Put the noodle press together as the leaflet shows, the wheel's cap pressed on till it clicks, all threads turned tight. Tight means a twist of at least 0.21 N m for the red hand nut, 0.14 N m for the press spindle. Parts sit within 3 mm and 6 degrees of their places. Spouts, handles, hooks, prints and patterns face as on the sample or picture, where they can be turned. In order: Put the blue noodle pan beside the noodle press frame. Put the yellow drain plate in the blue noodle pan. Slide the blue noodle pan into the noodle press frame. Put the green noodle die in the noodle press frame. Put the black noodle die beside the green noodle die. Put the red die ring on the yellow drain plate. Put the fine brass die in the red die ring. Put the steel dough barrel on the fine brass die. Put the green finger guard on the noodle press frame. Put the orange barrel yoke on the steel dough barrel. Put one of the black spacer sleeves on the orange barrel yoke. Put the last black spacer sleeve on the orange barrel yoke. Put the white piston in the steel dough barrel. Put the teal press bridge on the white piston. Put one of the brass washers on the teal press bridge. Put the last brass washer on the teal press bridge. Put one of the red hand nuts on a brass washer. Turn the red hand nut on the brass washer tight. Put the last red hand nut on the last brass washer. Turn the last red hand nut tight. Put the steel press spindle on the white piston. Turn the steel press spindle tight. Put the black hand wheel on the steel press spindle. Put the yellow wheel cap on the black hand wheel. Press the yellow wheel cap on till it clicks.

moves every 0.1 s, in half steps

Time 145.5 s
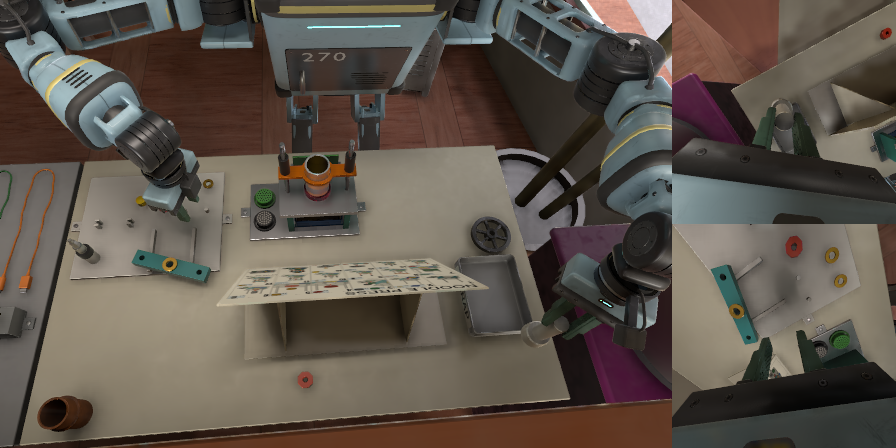C564 R431685351500600501524499597035e373623399 L588654287485596479418500558024e611613375

L464402521
L456406528
L451414535e495448515
L442424543
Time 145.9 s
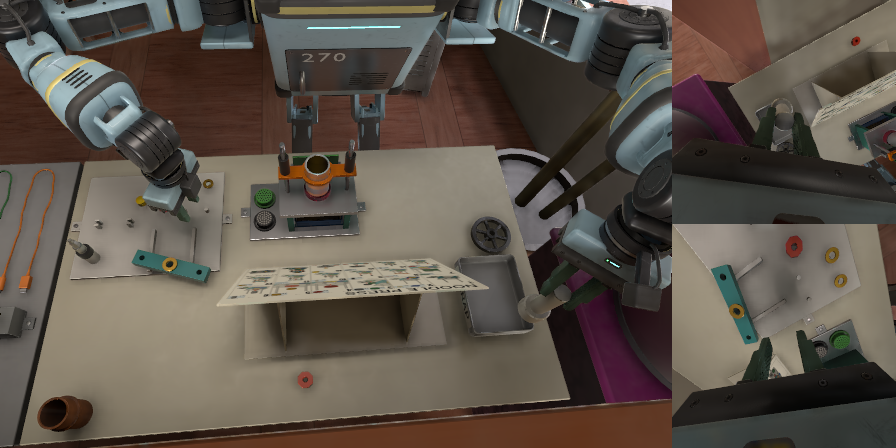C564 R431685351500600501524499597035e373624399 L578634294485597479418500557024e609603377

L434436550
L425452555
L421470559
L419486563
